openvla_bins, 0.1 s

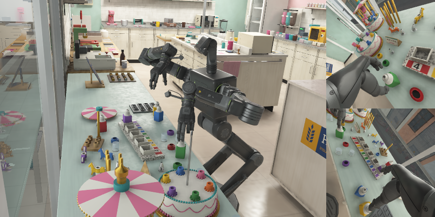R -22 -136 1816, -4 94 34, -63 24 -74, 96, tips 15 -12 123, 23 106 124, 6 106 125, -10 40 66, -21 39 60. L 87 126 1439, -4 94 35, 16 -34 93, 57, tips 15 -11 124, 24 -83 126, 7 -83 125, -10 -40 66, -21 -39 60. Base. Camera 724, 5 -94 -35

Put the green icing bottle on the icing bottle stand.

128 139 133 128 128 128 255 128 132 129 129 122 129 129 124 128 128 128 128 128 128 128 128 138 131 128 128 128 147 128 127 128 128 129 128 128 128 128 128 128 128 128 128 128 128 128 128
